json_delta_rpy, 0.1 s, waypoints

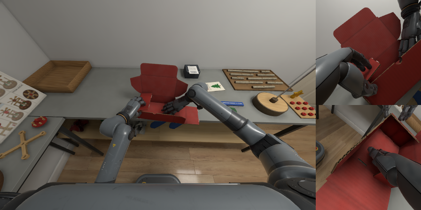R 522 -138 783, -1 -12 -99, 7 99 -12, 29, tips 59 103 74, 33 143 96, 6 154 100, -22 144 97. L 491 101 870, 52 -21 -83, -76 32 -56, 44, tips 18 -22 124, 27 -80 125, 6 -86 124, -16 -89 121. Base. Head 0 52. Camera 120 2 1371, 63 0 -78, 0 -100 0

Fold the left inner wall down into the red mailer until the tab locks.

{"right": {"position": {"x": -3.2, "y": -9.2, "z": -21.4}, "rotation": {"roll": -5.1, "pitch": 3.0, "yaw": -0.5}, "grip": 0.15, "thumb": {"thumb_x": -0.1, "thumb_y": 0.1, "thumb_z": 0.0}, "index": {"index_x": -0.2, "index_y": -0.5, "index_z": 0.3}, "middle": {"middle_x": 0.0, "middle_y": -31.0, "middle_z": 24.0}, "ring": {"ring_x": -0.1, "ring_y": 0.0, "ring_z": -0.1}}, "left": {"position": {"x": 11.5, "y": -1.9, "z": -13.6}, "rotation": {"roll": 2.1, "pitch": 5.2, "yaw": -0.3}, "grip": 0.42, "thumb": {"thumb_x": 0.0, "thumb_y": -3.2, "thumb_z": -0.6}, "index": {"index_x": -0.2, "index_y": 0.8, "index_z": -0.3}, "middle": {"middle_x": 0.0, "middle_y": 0.8, "middle_z": -0.9}, "ring": {"ring_x": 0.1, "ring_y": 0.2, "ring_z": 0.0}}, "head": {"pan": -0.1, "tilt": -0.1}}
